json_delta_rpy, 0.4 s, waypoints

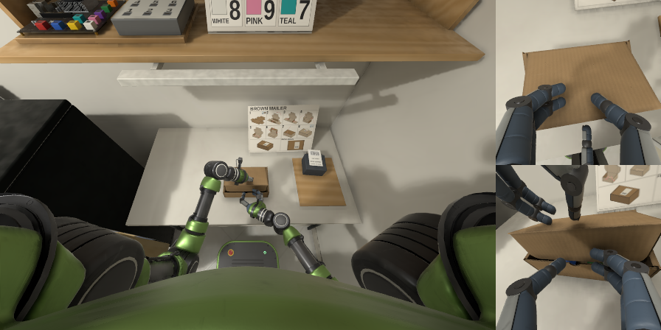R 399 -8 106, 83 29 -48, 25 -96 -16, 36, tips 0 -27 145, 12 25 146, -12 26 147. L 467 29 152, 35 -11 -93, -23 -97 3, 37, tips 0 27 145, 12 -27 146, -12 -26 146. Base. Head 0 60. Camera 98 0 924, 50 0 -87, 0 -100 0

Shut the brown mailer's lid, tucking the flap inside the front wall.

{"right": {"position": {"x": -9.4, "y": 0.0, "z": 1.9}, "rotation": {"roll": 0.0, "pitch": 0.0, "yaw": 0.1}, "grip": 0.31, "thumb": {"thumb_x": 0.0, "thumb_y": -2.0, "thumb_z": 0.0}, "index": {"index_x": 0.0, "index_y": 6.1, "index_z": 0.5}, "middle": {"middle_x": 0.0, "middle_y": 2.2, "middle_z": 0.0}}, "left": {"position": {"x": -1.7, "y": -0.1, "z": -3.8}, "rotation": {"roll": -0.1, "pitch": 0.2, "yaw": 0.1}, "thumb": {"thumb_x": 0.0, "thumb_y": -0.9, "thumb_z": -0.5}, "index": {"index_x": 0.0, "index_y": -0.4, "index_z": 0.2}, "middle": {"middle_x": 0.0, "middle_y": 0.5, "middle_z": -0.1}}, "base": {"forward": 0.0, "left": -0.1, "turn_left": 0.0}}
